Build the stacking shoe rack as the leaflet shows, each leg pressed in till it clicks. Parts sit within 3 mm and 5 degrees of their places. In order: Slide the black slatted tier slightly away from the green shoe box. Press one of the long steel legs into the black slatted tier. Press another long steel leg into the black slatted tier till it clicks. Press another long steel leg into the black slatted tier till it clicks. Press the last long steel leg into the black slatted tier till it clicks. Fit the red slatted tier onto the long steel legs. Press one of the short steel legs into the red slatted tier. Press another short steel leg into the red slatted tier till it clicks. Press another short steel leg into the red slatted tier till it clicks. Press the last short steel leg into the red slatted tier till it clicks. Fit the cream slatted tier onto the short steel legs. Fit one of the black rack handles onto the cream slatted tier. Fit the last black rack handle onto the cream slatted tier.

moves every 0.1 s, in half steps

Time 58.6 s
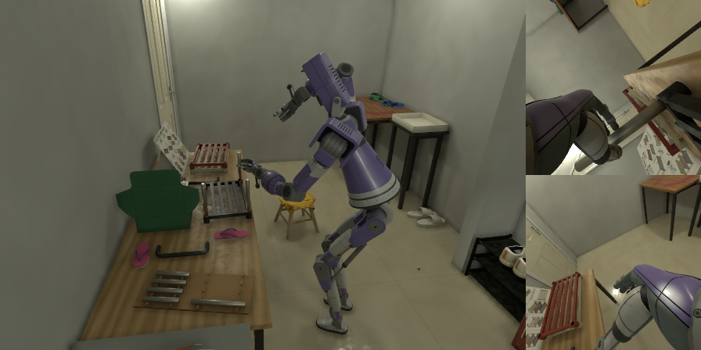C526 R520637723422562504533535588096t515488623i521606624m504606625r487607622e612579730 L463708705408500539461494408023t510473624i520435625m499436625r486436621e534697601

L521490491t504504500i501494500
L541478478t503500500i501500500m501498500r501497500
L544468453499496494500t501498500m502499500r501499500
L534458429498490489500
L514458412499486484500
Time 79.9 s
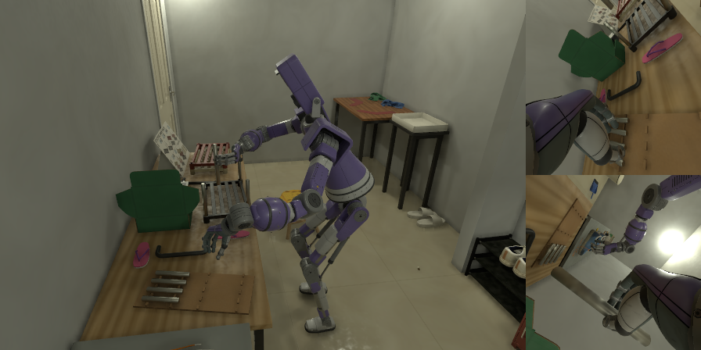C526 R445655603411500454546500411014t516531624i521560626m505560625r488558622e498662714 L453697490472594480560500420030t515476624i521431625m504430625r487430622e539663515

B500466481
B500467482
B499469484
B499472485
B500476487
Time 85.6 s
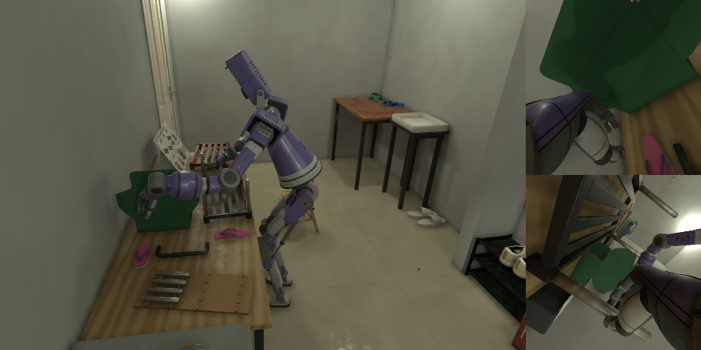C526 R409705695404501471529501404014t514531624i521560626m504561625r488560621e501682780 L371697553469594485544500410030t515476624i521431625m504430625r487430622e459663564

R500510500
hold
Rt501526490r500495498
hold
R500500500t502531487i499481492m500493497
R500506500t506547472i498471485m500487494r501492497
R500510500t509553464i498466481m501484492r501491496
R500514500t509554463i498465481m501483492
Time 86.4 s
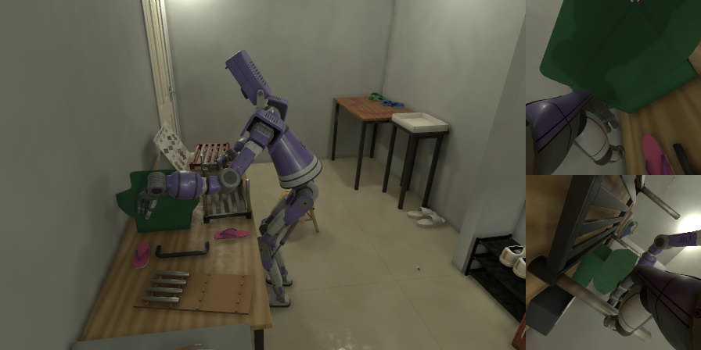C526 R409707696404501471529501404013t514532624i522560626m504561625r487560621e501683780 L371697553469594485544500410030t515476624i521431625m504430625r487430622e459663564

R500514500i497465480
R500516500501500498500
R500522500t510554462
R502526501
R500528503t512554461i498465480m502482490r501493498
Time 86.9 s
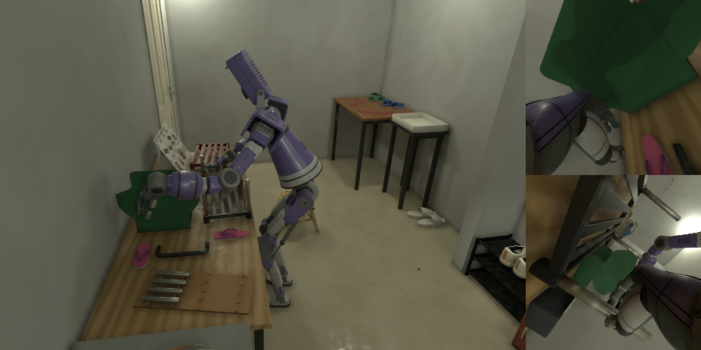C526 R409708695405499470530501405013t512532624i521560626m503560625r487560620e501684779 L371697552469594485544500410030t515476624i521431625m504430625r487430622e459663564

R500530503
R502530504
hold
R500528503
hold
hold
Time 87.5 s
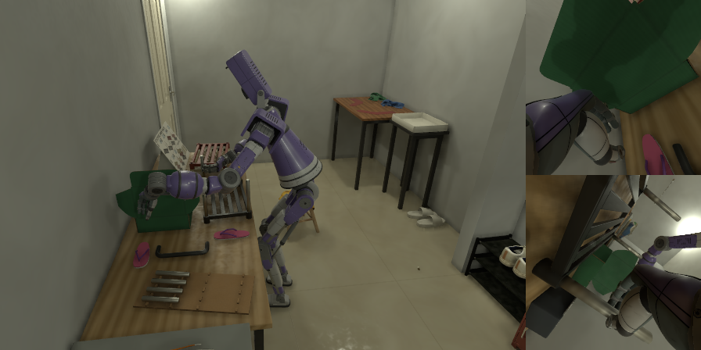C526 R409709695405498470530500405013t510532624i520560626m504560625r487560621e501684778 L371697553469594485544500410030t515476624i521431625m504430625r487430622e459663564

R502510501t506532486i500481492m500490496r501496499
R500496500t501500500i500499500m500499500r500499500
R500496500t500499500i499501500m500501500r500501500
R500496500t499499500i499502500m500502500r500502500
Rt499500499i499502499m500502499r500503500
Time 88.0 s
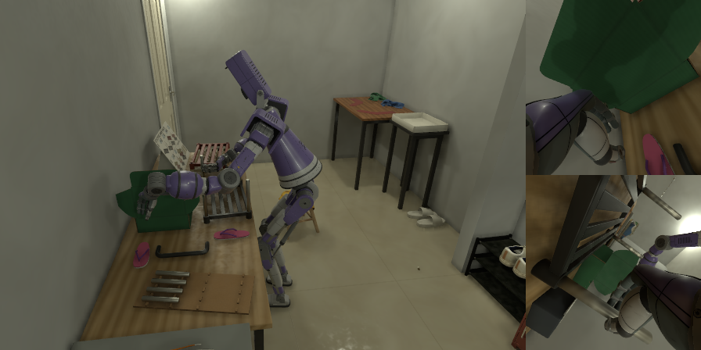C526 R409708695404501471529501404018t511529624i520562626m504562625r487562621e501683779 L371697552469594485544500410030t515476624i521431625m504430625r487430622e459663564

Rt499499499i500502499m500503499r500503500
Rt501493500i500507500m500508500r500508500
R504498501t503488500i501512500m500513500r500513500
R524488508t504486500i501516500m500516500r500515500
R543478519498500499500t503485500i500517500m500517500r500517500
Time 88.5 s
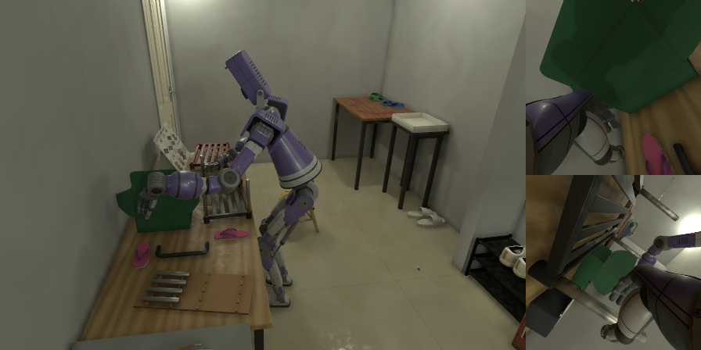C526 R411707696404501471529501404042t513518624i521574625m504575625r487575621e503682780 L371697552469594485544500410030t515476624i521431625m504430625r487430622e459663564

R548474540493506493500t501486500i500516500m500516500r500517500
R538476560487512483500i500510500m500509500r500511500
R520482571482516477500t500495500r500504500
R503486574480518473500
R494488573480518473500
